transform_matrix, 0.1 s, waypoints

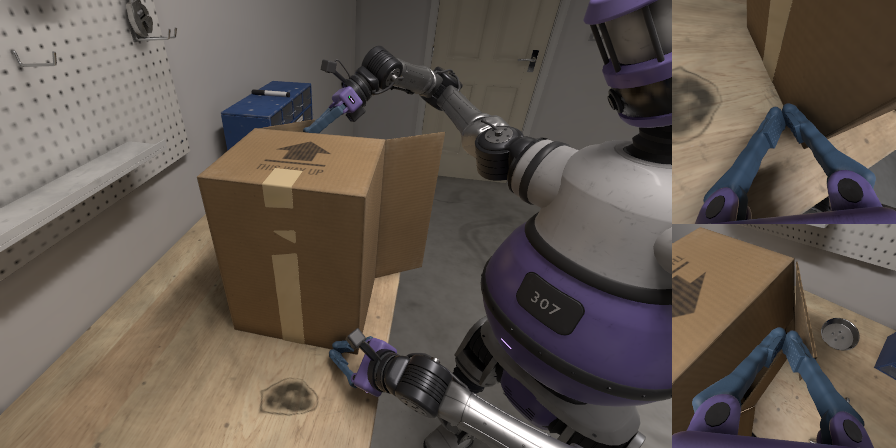R 406 -484 357, 82 -7 -56, -28 -91 -30, 0. L 520 -172 28, 22 -86 -47, -76 -45 47, 0. Camera 749 216 649, -41 -71 -57, -86 50 0
right matrix: 0.494 -0.280 0.823 0.406 -0.406 -0.911 -0.066 -0.484 0.769 -0.302 -0.564 0.357; gripper: 0.000
left matrix: 0.615 -0.757 0.221 0.520 -0.249 -0.453 -0.856 -0.172 0.748 0.472 -0.467 0.028; gripper: 0.000

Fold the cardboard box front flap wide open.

right matrix: 0.538 -0.174 0.825 0.414 -0.259 -0.965 -0.035 -0.543 0.802 -0.195 -0.564 0.357
left matrix: 0.615 -0.757 0.221 0.519 -0.250 -0.453 -0.856 -0.172 0.748 0.471 -0.467 0.028
